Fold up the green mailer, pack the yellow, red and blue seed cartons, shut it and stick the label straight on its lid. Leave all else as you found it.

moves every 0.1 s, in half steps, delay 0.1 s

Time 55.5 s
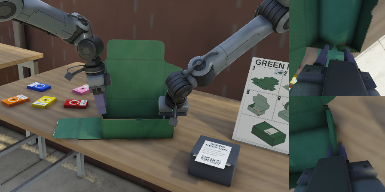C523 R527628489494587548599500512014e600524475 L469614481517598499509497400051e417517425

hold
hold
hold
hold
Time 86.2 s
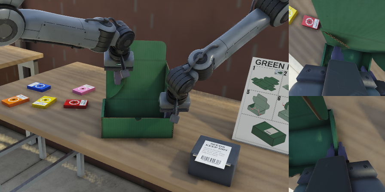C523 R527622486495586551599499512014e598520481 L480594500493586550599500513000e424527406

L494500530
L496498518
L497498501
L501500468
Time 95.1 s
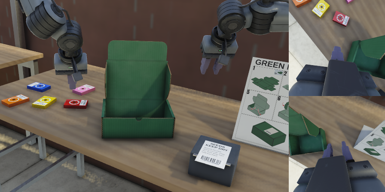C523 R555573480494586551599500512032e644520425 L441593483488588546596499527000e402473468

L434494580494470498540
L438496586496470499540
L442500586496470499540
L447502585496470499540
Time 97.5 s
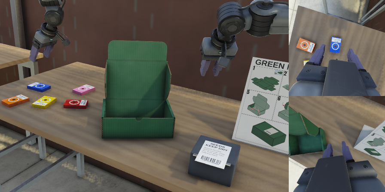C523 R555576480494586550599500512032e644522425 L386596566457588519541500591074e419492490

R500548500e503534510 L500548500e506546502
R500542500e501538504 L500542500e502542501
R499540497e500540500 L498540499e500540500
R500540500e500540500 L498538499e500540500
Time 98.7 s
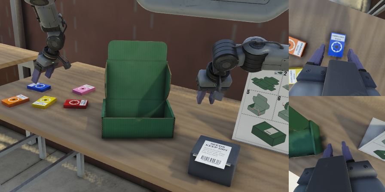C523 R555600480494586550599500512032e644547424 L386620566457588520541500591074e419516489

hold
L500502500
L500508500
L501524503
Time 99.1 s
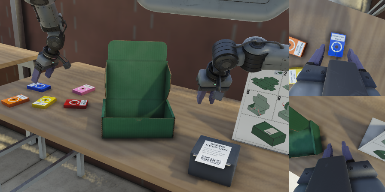C523 R555600480494586550599500512032e644547425 L386620566457588519541500591074e419516489

L503538503
L504538501
L500530500
L498522499
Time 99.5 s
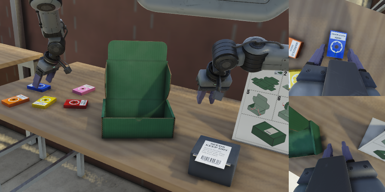C523 R555600480494586550599500512032e644547425 L387627566457588519541500591074e423521491

L500516500
hold
L500502500
L497500501500500500482
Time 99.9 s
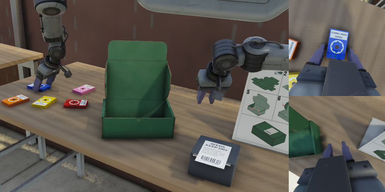C523 R555600480494586550599500512032e644547425 L387630566457588519541500591074e426523492

hold
hold
hold
hold
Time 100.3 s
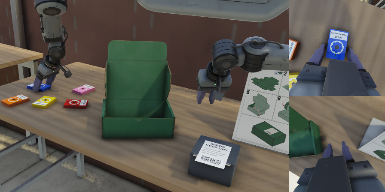C523 R555600480494586550599500512032e644547425 L386630566457588519541500591074e426524492

hold
L500500500500500500497
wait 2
R500498500 L500498500
R500488500e500490500 L500488500e501488503
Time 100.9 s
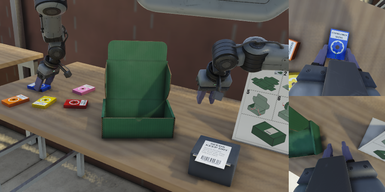C523 R555600480494586550599500512032e644547425 L386630566457588519541500591057e426524492

R500474500e499472502 L498472499e503472503
R499460502e500460500 L500456500e499458502
R499450502e498462493 L500448500e494452498
R500448500e498464489 L501448498e494452498
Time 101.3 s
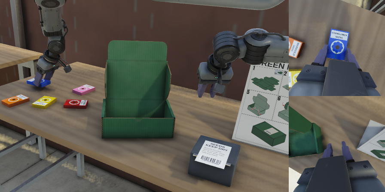C523 R555592480494586550599500512032e644542424 L386623566457588519541500591057e426518492

R501452498e498460495 L501454498e498456499
R502456501e499456502 L500456500e502458501
R499456502e500458500 L501456503e501458503
R498460499e501458503 L500460500e503460503
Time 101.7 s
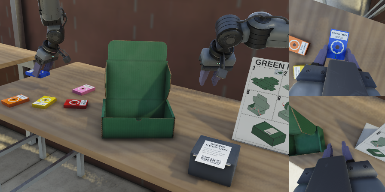C523 R555582480494586550599500512032e643533423 L386612566457588519541500591057e425507492

R499462497e501458503 L500460500e504462501
R502466501e503454510 L500466500e508464503
R502478501e504458514 L500478500e511474506
Le507492505
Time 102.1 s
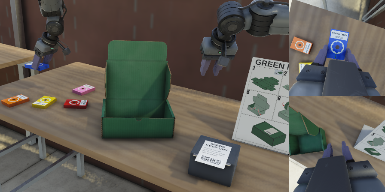C523 R555574480494586550599500512032e644523424 L386604566457588519541500591057e425498492

hold
hold
R498498499
hold
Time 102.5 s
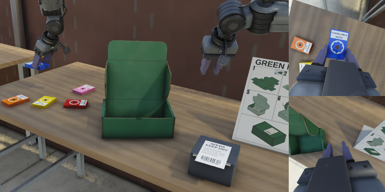C523 R555574480494586550599500512032e644520425 L386604566457588519541500591057e426497493

L507498487
L525500458498502499500
L543500432498508499500
L552500419499518497500
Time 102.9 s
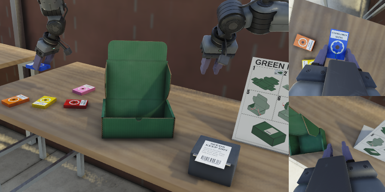C523 R555573480494586550599500512032e644520425 L390604560458588519543501590057e422495489

L554500413497528497500
L556502412495532496500
L559502411496534494500
L557502410498534495500
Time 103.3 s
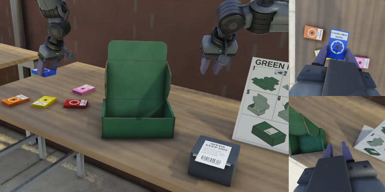C523 R555573480494586550599500512032e644520425 L402604541464590526560501580057e410484479

L555502411499534497500
L556502412499534497500
L556502412501532498500
L556500412501532498500
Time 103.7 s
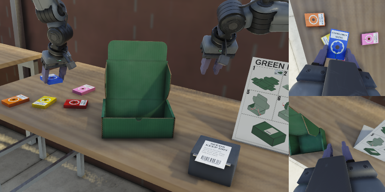C523 R555573480494586550599500512032e644520425 L415604521474591533579501562057e405473476

L556500412501534498500
L556500414502534501500
L556502414504532501500
L560500415504532501500
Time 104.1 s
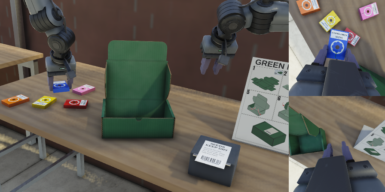C523 R555573480494586550599500512032e644520425 L428604502483591539592500540057e404470473

L561496416504534501500
L563494418506534502500
L565494419508530503500
L566492420506518502500e507554462
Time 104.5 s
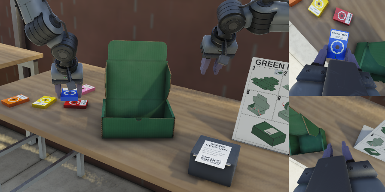C523 R555573480494586550599500512032e644521425 L443603481493589545599500514057e403480464

L568492422e513560458
L578494441e517566451
L589496453e524570445
L597496477
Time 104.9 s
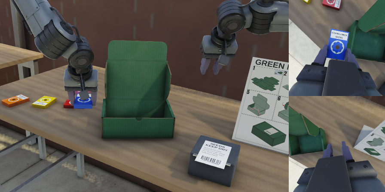C523 R555573480494586550599500512032e644520425 L460602467494589546599501511057e407494454

L602498500
L600500523
L596502540
L583504559
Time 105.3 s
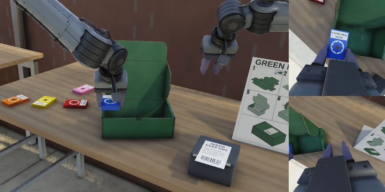C523 R555573480494586550599500512032e644520425 L479602469494588546599501511057e415507447

L574504573e541544523
L567502581
L560502576
L537502547
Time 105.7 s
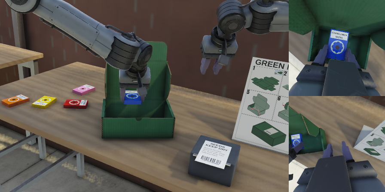C523 R555573480494586550599500512032e644520425 L495602485494588547599501511057e425518450

hold
hold
hold
L500538500501502498500
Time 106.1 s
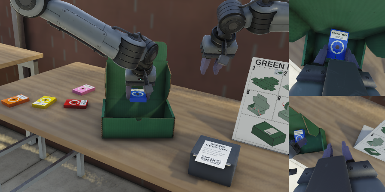C523 R555573480494586550599500512032e644520425 L498603489494588546599501511057e428520452

L500576500
L499590497
L501588498e525520490
L498566499e521516495
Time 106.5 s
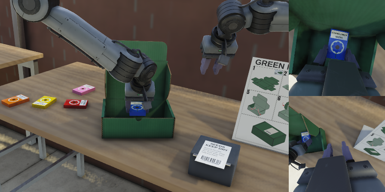C523 R555573480494586550599500512032e644520425 L498618489495588547599500510057e431522450

L498544499e517512495
L499530497
L503522499498500499508
L500512500
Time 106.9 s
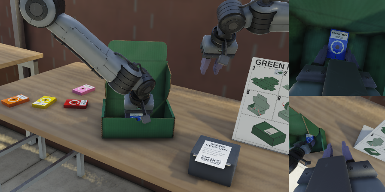C523 R555573480494586550599500512032e644520425 L498628489495588547599500510057e435525448

L499504502
hold
hold
hold
hold
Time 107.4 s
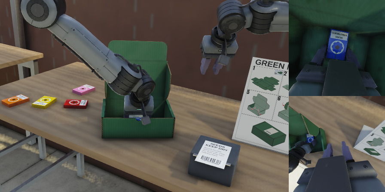C523 R555573480494586550599500512032e644520425 L498629489495589546599500510065e436526448

hold
L501452498
L500406494
L487394489e458468517
L475404481e458466517
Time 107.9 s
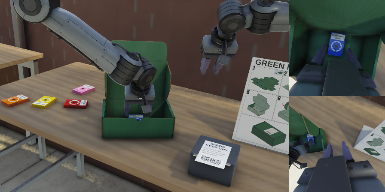C523 R555573480494586550599500512032e644520425 L498616488495589546599500510065e431523449

L445434468e449454507
L418468456502500501509e441442498
L402488448e441434498
L401496450
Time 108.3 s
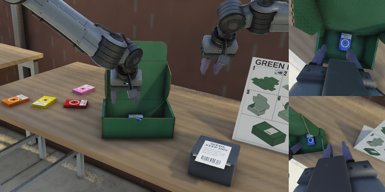C523 R555573480494586550599500512032e644521425 L485604480495588546599500510065e420512451

L402500453
L400502458
L400502484
L399502515497500501500
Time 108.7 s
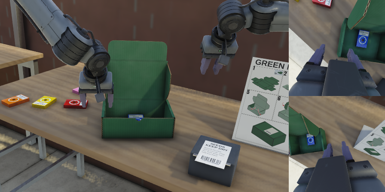C523 R555573480494586550599500512032e644520425 L460604471495588547599500510074e407494454

L406502550496502501500
L415502568491506501500
L421504574484510503500
L420508576477514505500
